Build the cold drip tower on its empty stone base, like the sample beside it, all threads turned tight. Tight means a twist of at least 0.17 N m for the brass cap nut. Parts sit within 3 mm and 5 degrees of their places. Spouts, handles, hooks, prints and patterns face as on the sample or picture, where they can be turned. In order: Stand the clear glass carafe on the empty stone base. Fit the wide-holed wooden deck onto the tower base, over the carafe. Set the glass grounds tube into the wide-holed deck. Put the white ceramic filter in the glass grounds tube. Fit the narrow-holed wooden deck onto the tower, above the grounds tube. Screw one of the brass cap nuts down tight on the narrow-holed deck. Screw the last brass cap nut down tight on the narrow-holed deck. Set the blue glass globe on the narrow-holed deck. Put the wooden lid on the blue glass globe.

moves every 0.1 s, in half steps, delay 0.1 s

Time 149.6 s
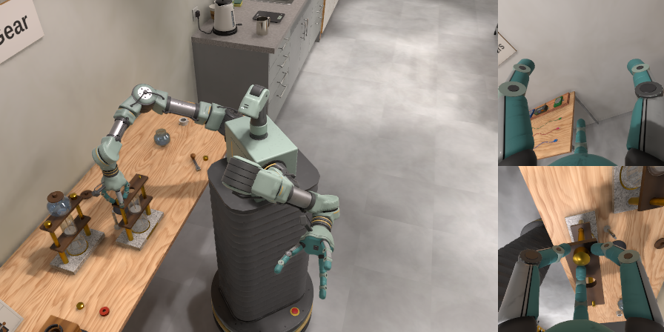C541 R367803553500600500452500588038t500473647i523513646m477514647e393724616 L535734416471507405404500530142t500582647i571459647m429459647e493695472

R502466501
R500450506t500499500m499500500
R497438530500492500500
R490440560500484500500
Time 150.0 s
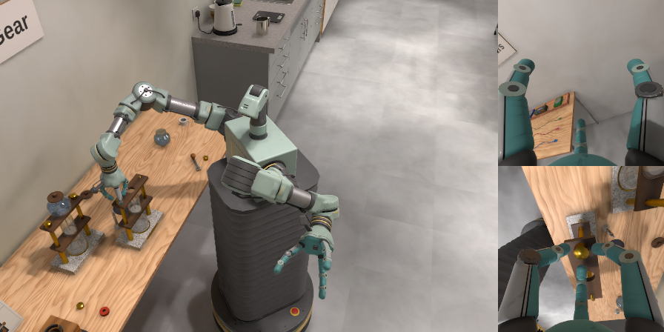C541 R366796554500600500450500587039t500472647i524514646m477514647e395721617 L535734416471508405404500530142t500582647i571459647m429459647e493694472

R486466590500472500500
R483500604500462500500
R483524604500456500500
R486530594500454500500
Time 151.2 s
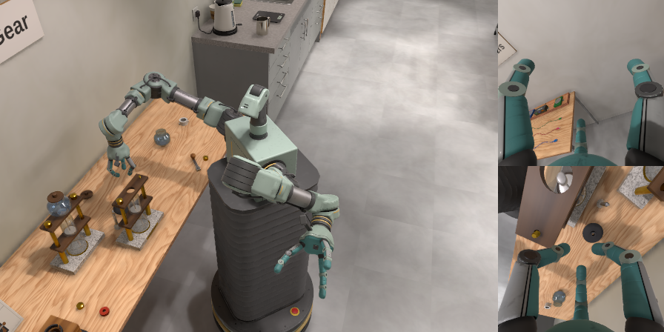C541 R361804599500600500403500526040t500472647i524514646m476514647e397736660 L535734417471507405404500530142t500582647i571459647m429459647e493694472

R512526579500454500500
R512526579502454501500
R514526577502454501500
R517528576500454500500
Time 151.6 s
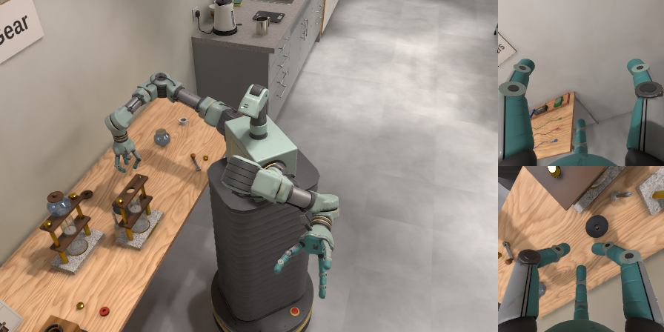C541 R363809613500600500400500497040t500472647i524514646m476514647e402743672 L535734417471507405404500530142t500582647i571459647m429459647e493695472

R521528575500454500500
R524528574500452500500
R526528573500452500500
R528528573500452500500
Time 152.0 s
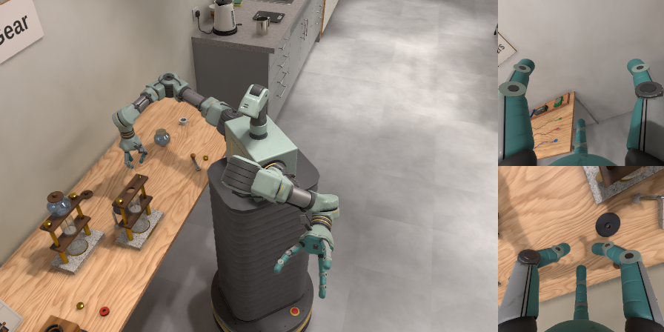C541 R367815627500600500405500469040t500472647i524514646m476514647e409750683 L535734417471507405404500530142t500582647i571459647m429459647e493695472

R533528572500454500500
R535528571502454501500
R538526568500454500500
R538526568500454500500
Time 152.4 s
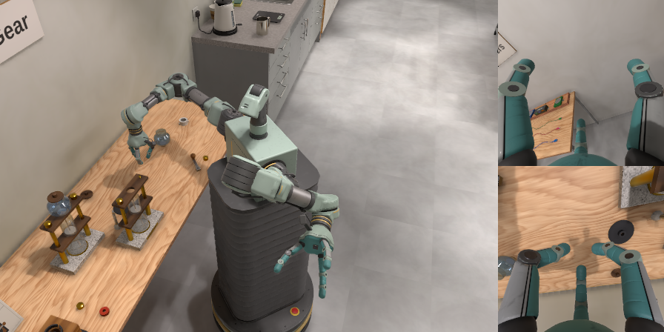C541 R372820640500600500418500443040t500472647i524514646m476514647e418756693 L535734417471507405404500530142t500582647i571459647m429459647e493695472

R543528567500454500500
R543528565502454501500
R548528562502452501500
R549526561500452500500
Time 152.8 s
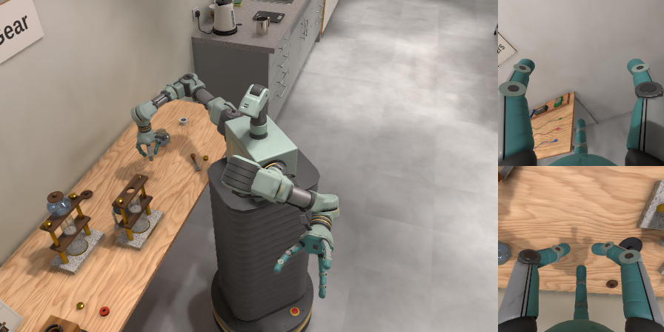C541 R379825651500600500437500422040t500472647i524514646m476514647e429761701 L535734417471507405404500530142t500582647i571459647m429459647e493695472

R551526559500454500500
R554526558500454500500
R556526557500454500500e572528530
R559526553500452500500e574532526
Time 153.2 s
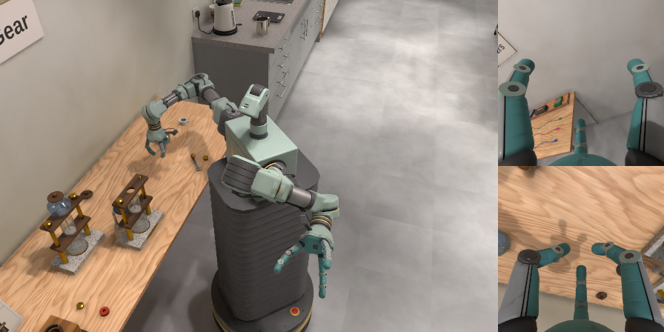C541 R388831662500600500462499407040t500472647i524514646m476514647e442765708 L535734417471507405404500530142t500582647i571459647m429459647e492695472

R560528551500452500500e573534522
R560526549500452500500e574532518
R562526550502454501500e580530518
R565524549502454501500e583530515
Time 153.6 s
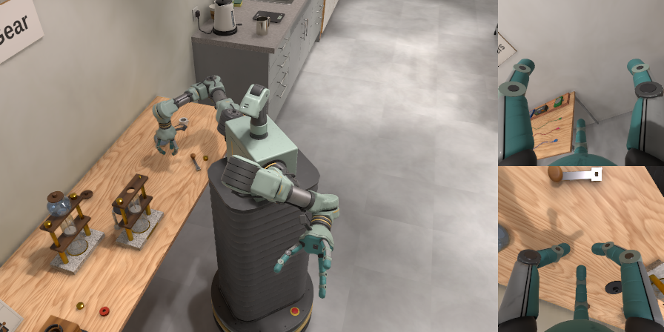C541 R399836671500600499491499400040t500472647i524514646m476514647e457771712 L535734417471507405404500530142t500582647i571459647m429459647e492695472

R566526545500454500500e584532511
R566524543500454500500e584536504
R567524541500454500500e586540499
R571524542500452500500e589536495
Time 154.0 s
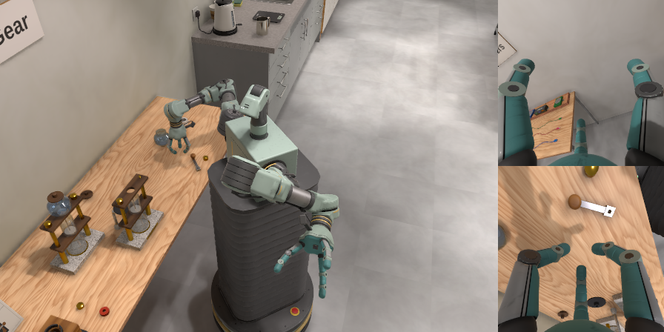C541 R410841679500600500519500402040t500472647i524514646m476514647e472778713 L535734417471507405404500530142t500582647i571459647m429459647e492695472

R577526544500452500500e597538490
R586530547500454500500e608542482
R598534548502460501500e622550470
R603542548502466501500e621536465
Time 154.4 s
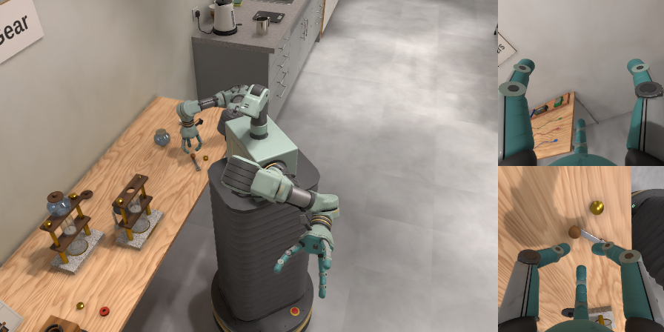C541 R424846688500600499545500411040t500472647i524514646m476514647e492785710 L535734417471507405404500530142t500582647i571459647m429459647e492695472

R585552538501476498500e592516473
R555556525e554496487
R528546512500494500500e522490496
R511530505e508490500
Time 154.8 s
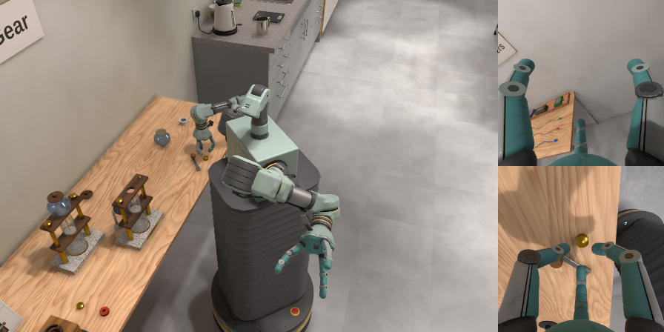C541 R436856693500600499555499416040t500472647i524514646m476514647e504787707 L535734417471507405404500530142t500582647i571459647m429459647e492695472

hold
hold
hold
R502498501
hold
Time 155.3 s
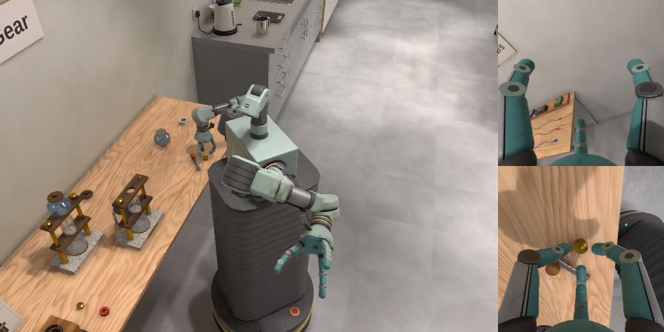C541 R437858693500600500555500417040t500472647i524514646m476514647e504786707 L535734417471507405404500530142t500582647i571459647m429459647e492695472

R500502500
R500508500500502500500e495496503
R501518498e490492505
R502528501e485486508
R502534499e486492506
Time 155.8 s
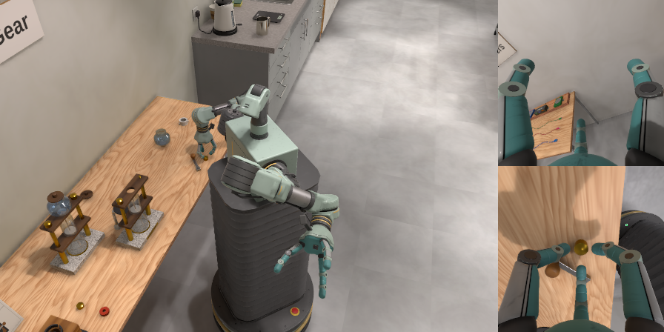C541 R436860693500600500555500416040t500472647i524514646m476514647e503785708 L535734417471507405404500530142t500582647i571459647m429459647e492695472

R502530501e488494505
R500522500e488494505
R500514500e488488507
Re492488506
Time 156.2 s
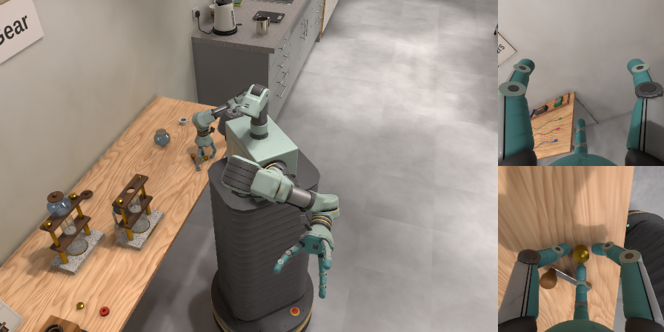C541 R436865693500600500555500416040t500472647i524514646m476514647e501784708 L535734417471507405404500530142t500582647i571459647m429459647e492695472

hold
hold
R502498501
Rt500505500i496498500m504497500
hold
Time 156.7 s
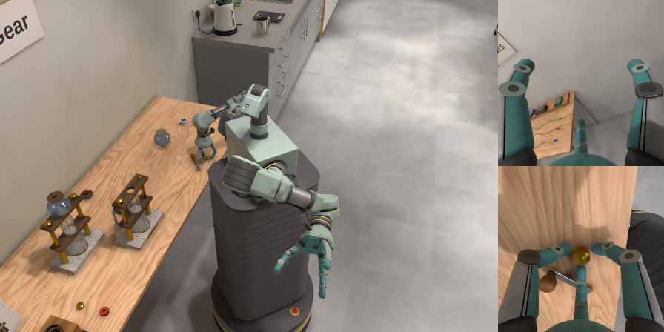C541 R436866693500600500555500416039t500472647i524514646m476514647e500783709 L535734417471507405404500530142t500582647i571459647m429459647e492695472

Rt500505500i496498500m504497500
Rt500505500i496498500m504497500
Rt500505500i496498500m504497500
Rt500505500i496498500m504497500
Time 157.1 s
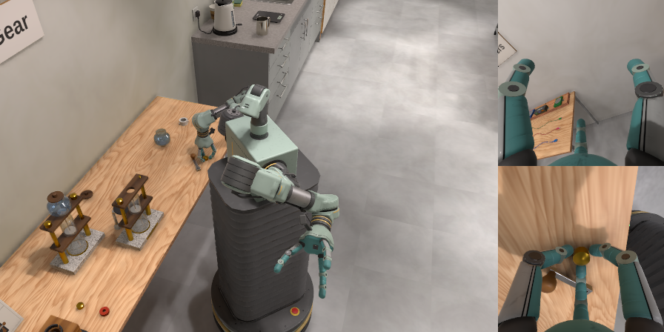C541 R436866693500600500555500416027t500479647i519511646m481511647e500783709 L535734417471507405404500530142t500582647i571459647m429459647e492695472

Rt500505500i496498500m505498500
Rt500502499i497498499m504498499
Rt500506497i492495496m509495496
Rt500510495i487492493m513492492
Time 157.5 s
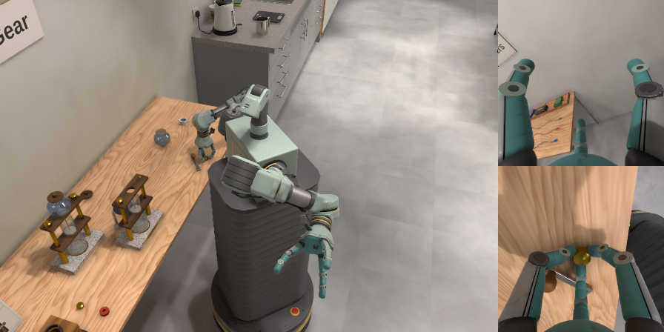C541 R436866693500600500555500416023t500482647i517510647m483510647e500783709 L535734417471507405404500530142t500582647i571459647m429459647e492695472

Rt500510495i486492493m514492492
hold
Rm513494493
Ri487492493
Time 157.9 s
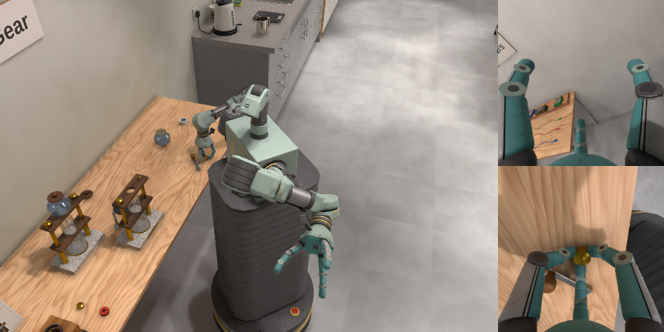C541 R436866693500600500555500416020t500483646i517510646m484508646e500783709 L535734417471507405404500530142t500582647i571459647m429459647e492695472

hold
hold
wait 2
R503496497
hold
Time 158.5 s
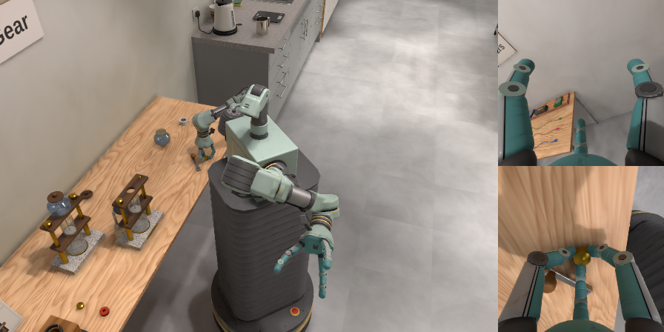C541 R436866693500600500555500416020t500483646i517509646m485508646e500783709 L535734417471507405404500530142t500582647i571459647m429459647e492695472

hold
hold
R502494501
R501486498e491476508
R501470498e486456512
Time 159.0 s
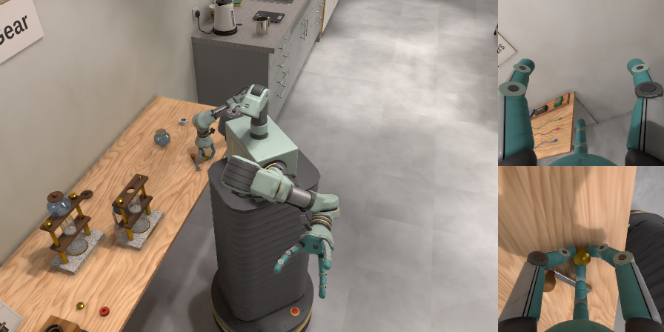C541 R436866693500600500554500416020t500483646i517509646m485508646e500782709 L535734417471507405404500530142t500582647i571459647m429459647e492695472

R497452495500498500500
R486430483500492500500
R471414470500482500500e462444516
R454416453500470500500e440452518
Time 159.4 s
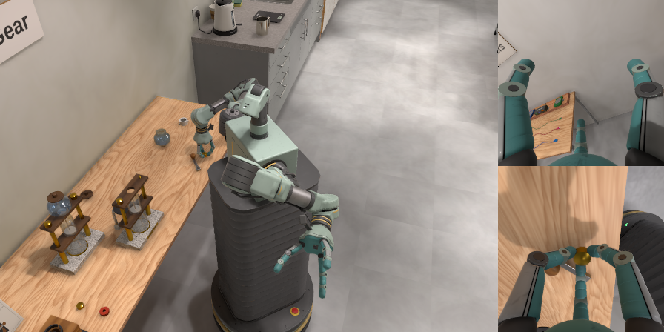C541 R434855691500600500558500419020t500483646i517509646m485508646e496771712 L535734417471507405404500530142t500582647i571459647m429459647e492695472

R443430441500462500500e420466516
R439444434500458500500e409478512
R440452434500456500500e406484507
R444452437500456500500e409484504
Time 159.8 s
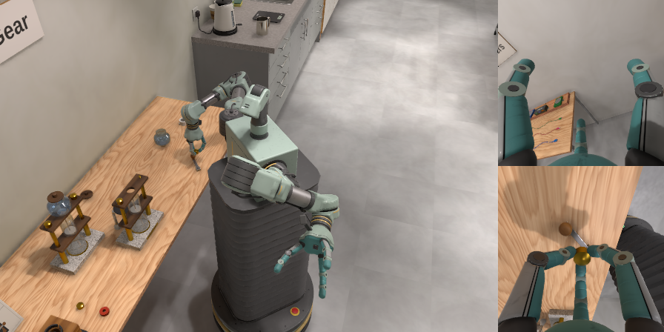C541 R423844680500600500576500435020t500483646i517509646m485508646e481766714 L535734417471507405404500530142t500582647i571459647m429459647e492695472

R446452436500454500500e406488499
R449452434500456500500
R447452432500456500500
R450452431500456500500
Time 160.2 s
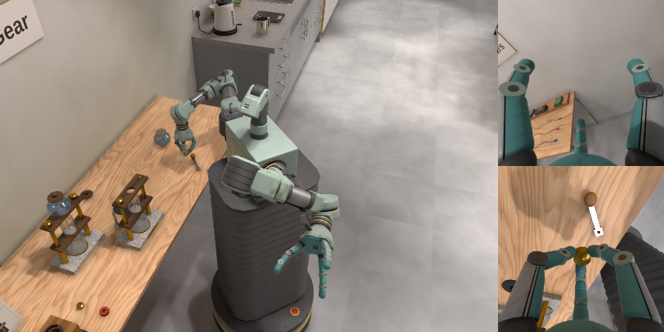C541 R414836668500600501591500459020t500483646i517509646m485508646e465764714 L535734417471507405404500530142t500582647i571459647m429459647e492695472

R450452431500456500500
R452452429499456502500i486493492m512495494
R455452428499456502500
R457450427500456500500
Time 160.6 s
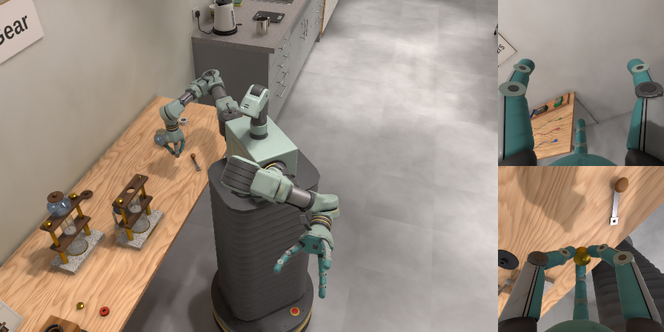C541 R405828655500600501599500485020t500483646i516510646m484509646e448762710 L535734417471507405404500530142t500582647i571459647m429459647e492695472

R457450427502456501500
R460450425502456501500
R462452424500454500500
R462452424500454500500
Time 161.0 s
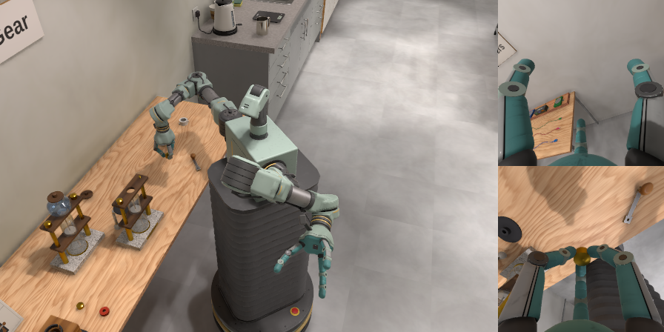C541 R397820642500600501599500513020t500483646i516510646m484509646e432761703 L535734417471507405404500530142t500582647i571459647m429459647e492695472

R463452422500456500500
R467450421500456500500e418480438
R469450422500456500500e423474435
R469450422500456500500e428470434
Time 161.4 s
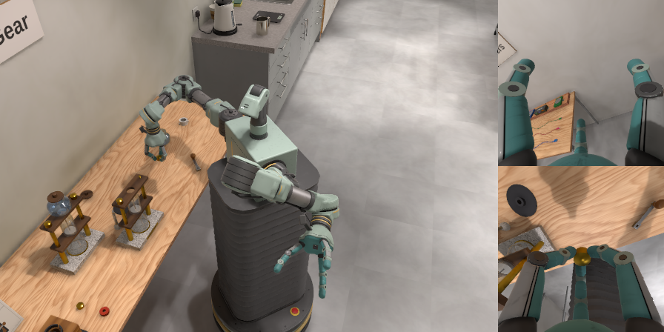C541 R390811628500600501592500539020t500483646i516510646m484509646e417758692 L535734417471507405404500530142t500582647i571459647m429459647e493694472

R472452420500456500500e431468429
R472452419500456500500
R474452419500456500500
R475450415502456501500
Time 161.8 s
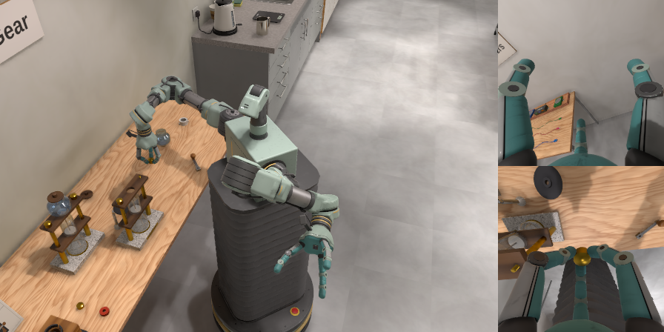C541 R385803614499600502578499563020t500483646i516510646m484509646e406752680 L535734417471507405404500530142t500582647i571459647m429459647e493695472

R476448411500456500500
R477448403500462500500i487492493m514495493
R477454401500470500500
R483486418499480502500
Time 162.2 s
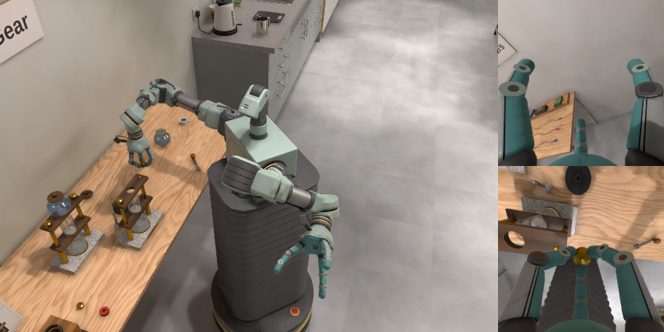C541 R380795597499600502561499580020t500483646i517510646m484509646e396747664 L535734417471507405404500530142t500582647i571459647m429459647e493695472

R489518445
R497534476
R500526494
R501512502
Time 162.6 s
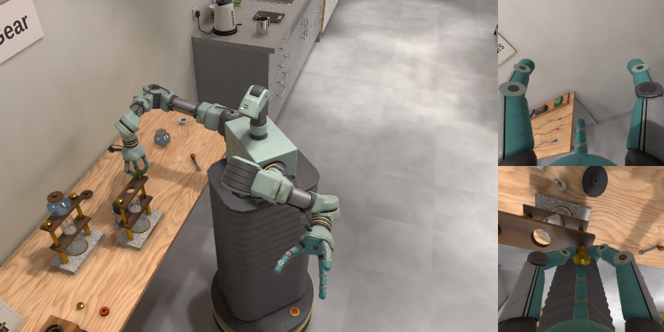C541 R379799590499600502557499582020t500483646i517510646m485509646e393749657 L535734416471507405404500530142t500582647i571459647m429459647e493695472

R501504502500500500500
hold
hold
hold
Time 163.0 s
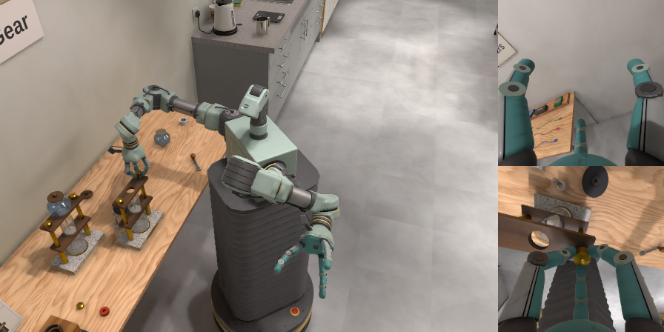C541 R379799590499600502557499582020t500483646i517510646m485509646e393749657 L535734417471507405404500530142t500582647i571459647m429459647e493695472

R504498501
R506498502498500499500
hold
R505500504
hold
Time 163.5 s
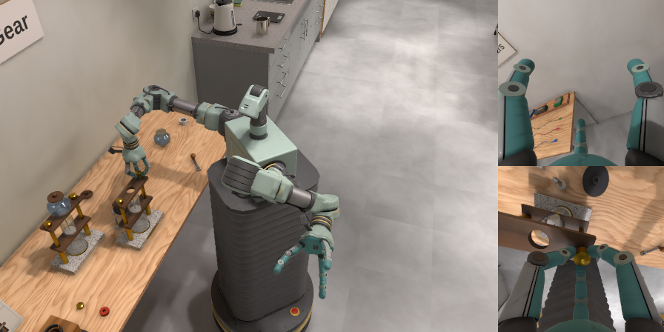C541 R379800590499600501557499582020t500483646i517510646m485509646e393750657 L535734417471507405404500530142t500582647i571459647m429459647e493695472

hold
R502498501
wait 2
R502498501498500499500
R502500501
R502502501
